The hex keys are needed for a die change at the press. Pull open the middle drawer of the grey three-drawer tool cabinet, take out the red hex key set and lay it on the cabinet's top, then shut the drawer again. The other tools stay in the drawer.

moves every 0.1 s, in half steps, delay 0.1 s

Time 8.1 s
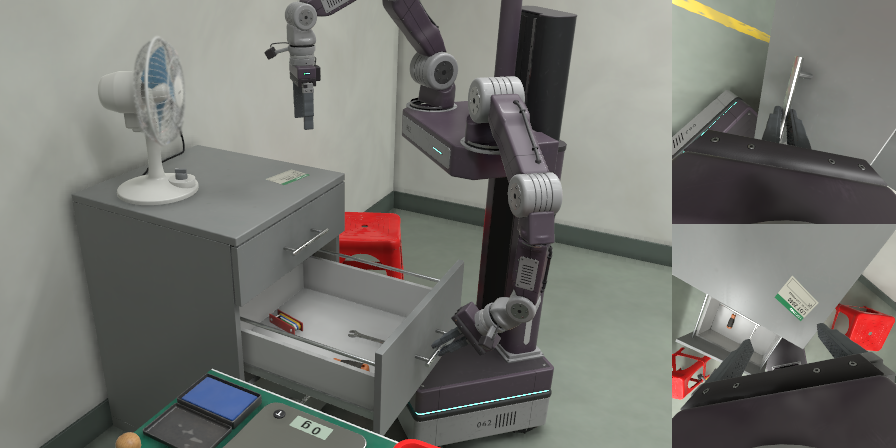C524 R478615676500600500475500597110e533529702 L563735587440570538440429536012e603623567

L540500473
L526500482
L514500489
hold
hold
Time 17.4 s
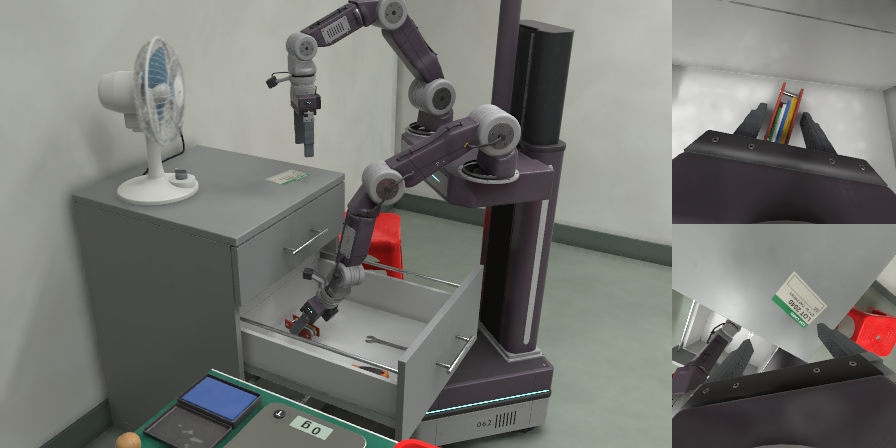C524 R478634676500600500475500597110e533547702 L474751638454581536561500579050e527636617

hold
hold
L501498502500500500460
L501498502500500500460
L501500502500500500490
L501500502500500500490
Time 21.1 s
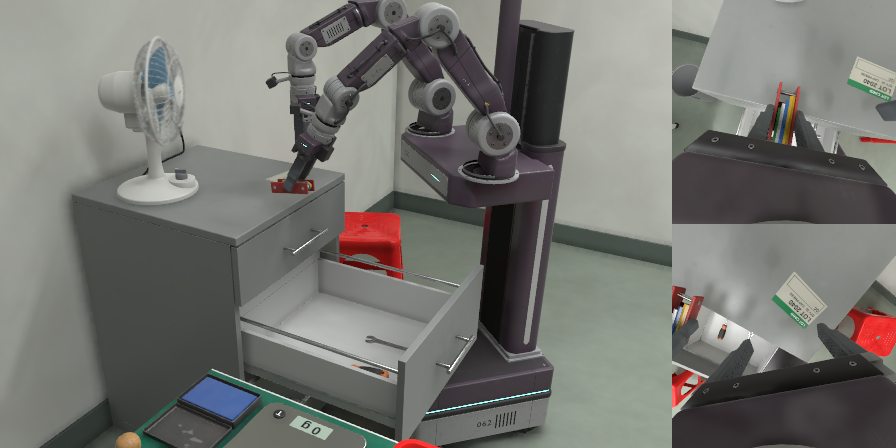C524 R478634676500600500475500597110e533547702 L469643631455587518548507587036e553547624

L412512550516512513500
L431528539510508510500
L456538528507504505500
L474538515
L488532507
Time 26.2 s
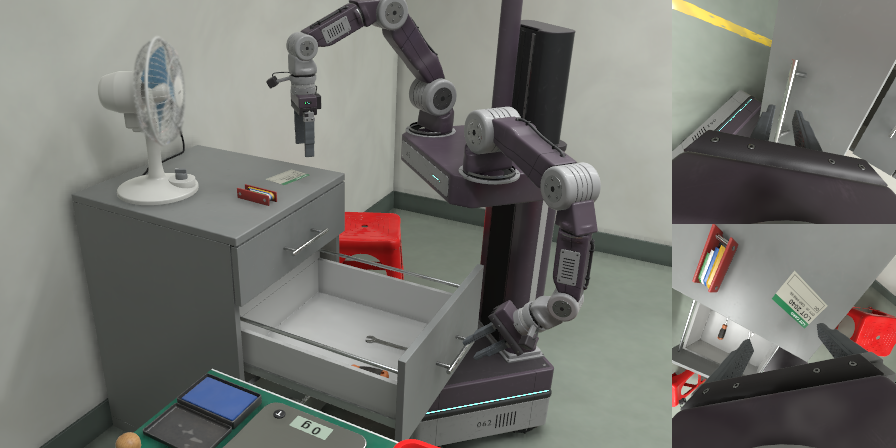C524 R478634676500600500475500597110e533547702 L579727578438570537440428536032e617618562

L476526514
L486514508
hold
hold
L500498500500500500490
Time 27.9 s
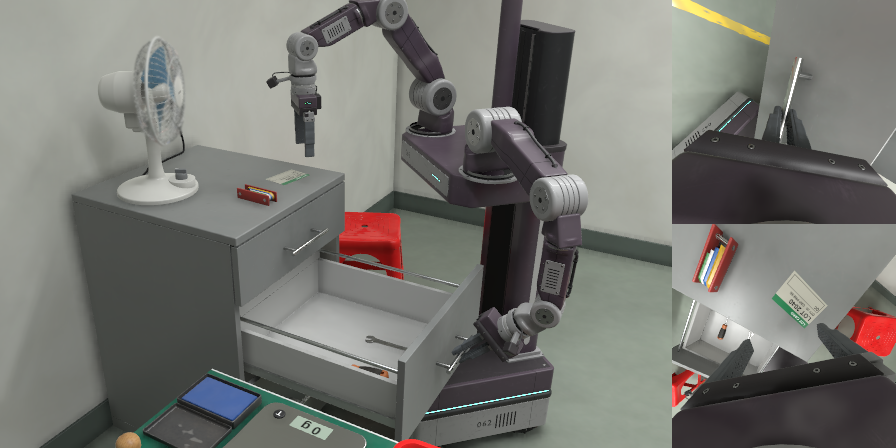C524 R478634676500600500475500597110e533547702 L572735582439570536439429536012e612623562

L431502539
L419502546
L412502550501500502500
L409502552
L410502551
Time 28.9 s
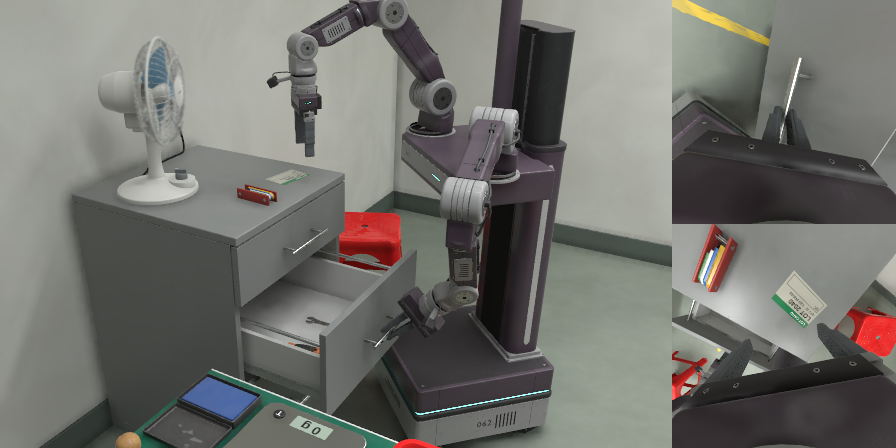C524 R478634676500600500475500597110e533547702 L528735608439571535439429536012e565626565

L409500549
L409500549
L407500550
L407500550
L409500549
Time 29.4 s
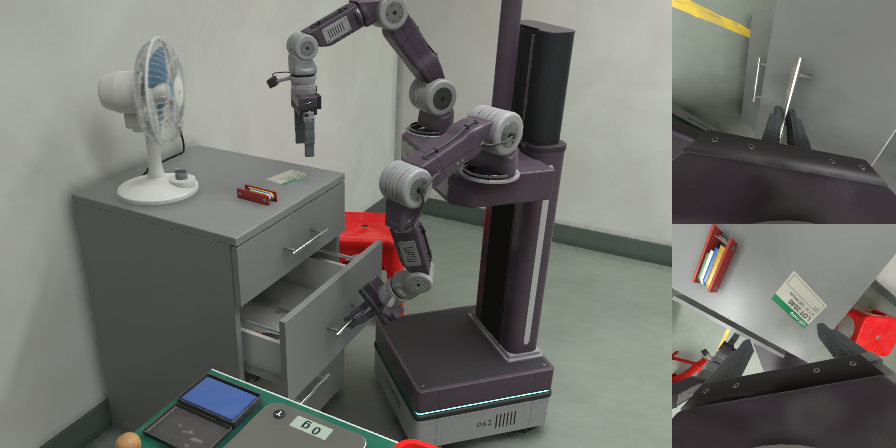C524 R478634676500600500475500597110e533547702 L505735621439571535439429536012e537625587

L416500546
L423500541
L436500535
L450500527
L465500517500500500500
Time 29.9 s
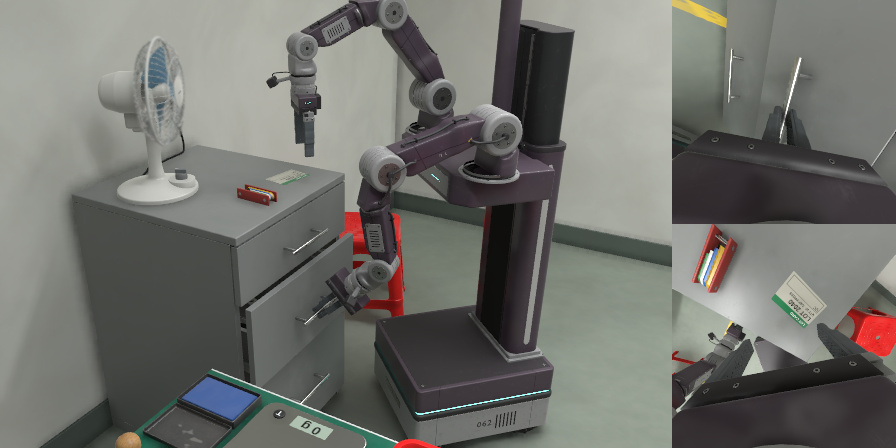C524 R478634676500600500475500597110e533547702 L485735633439571536439429536012e526623607

L476500511
L483500508
L488500504
L496500501
L496500501
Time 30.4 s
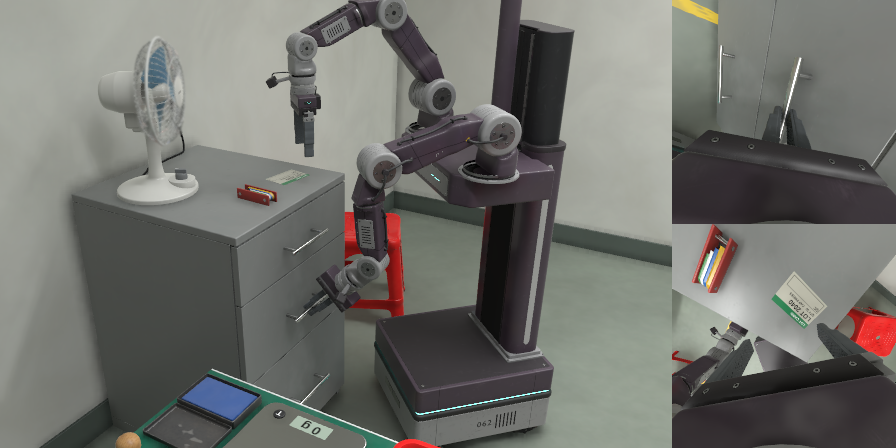C524 R478634676500600500475500597110e533547702 L480735636439571536439429536012e524623612

hold
hold
L500498500
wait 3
L500498500500500500518
hold
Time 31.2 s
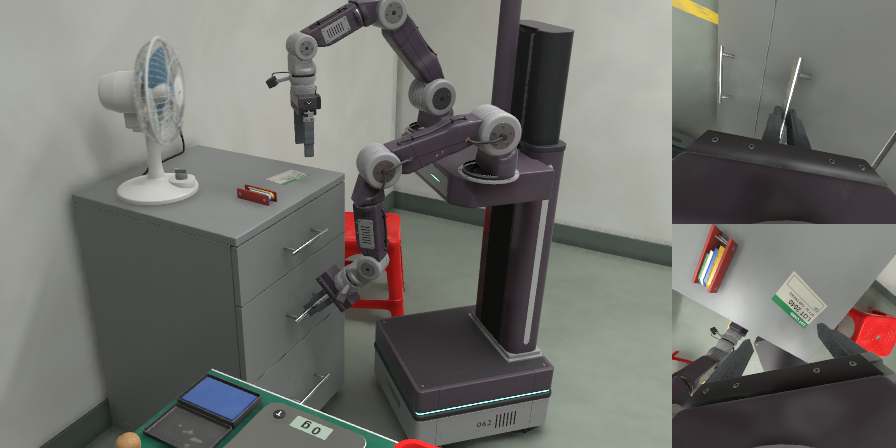C524 R478634676500600500475500597110e533547702 L480735636439571536439429536012e524623612

hold
hold
L506494498500500500504
L518478491
L535460480500500500510
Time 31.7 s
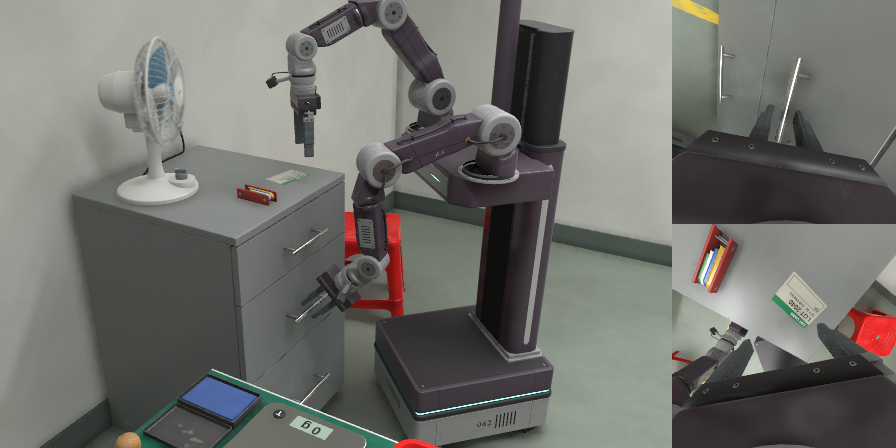C524 R478634676500600500475500597110e533547702 L481734635439571536439429536034e524623612

L555446469
L570442460500500500512
L576450458
L573462463501500502504
L554474472
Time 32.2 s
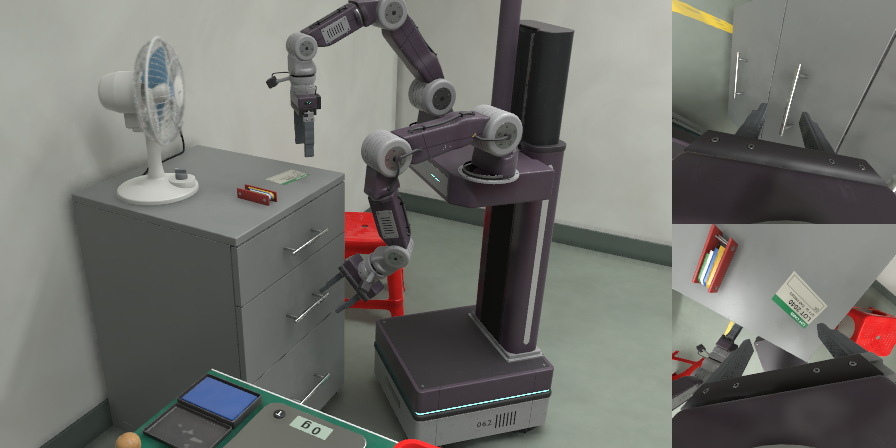C524 R478634676500600500475500597110e533547702 L497721626439571535439429536060e527611599

L533484484
L515492493
hold
hold
hold
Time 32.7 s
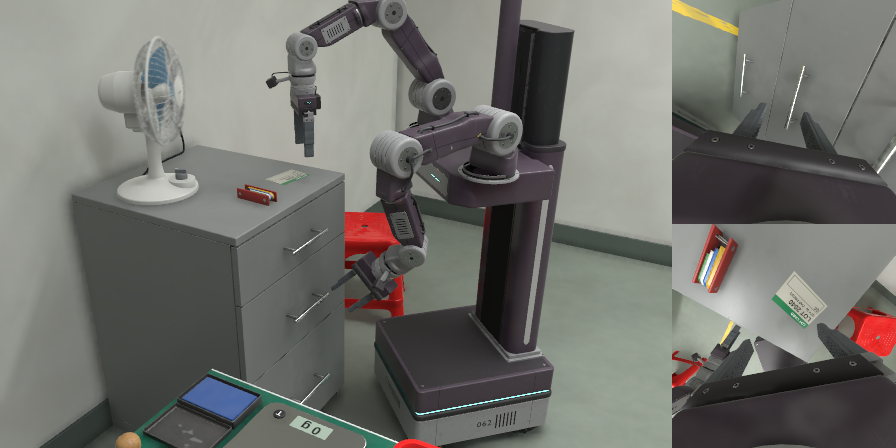C524 R478634676500600500475500597110e533547702 L503718622438570536439429535060e532609590

hold
hold
hold
hold
hold
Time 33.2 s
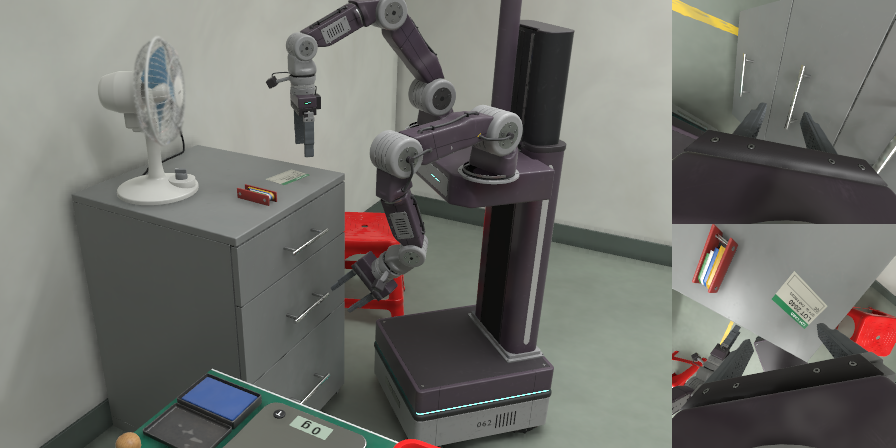C524 R478634676500600500475500597110e533547702 L503719622439570536439429535060e532609590

hold
hold
hold
hold
hold
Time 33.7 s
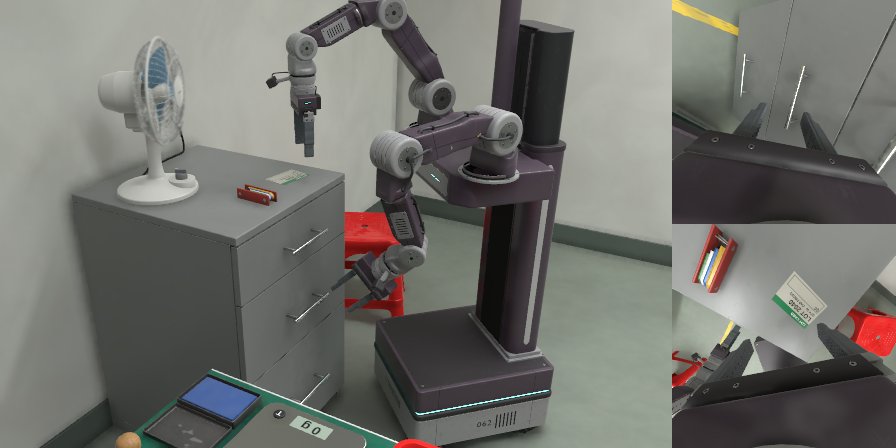C524 R478634676500600500475500597110e533547702 L503719622439570536439429535060e532609590

done
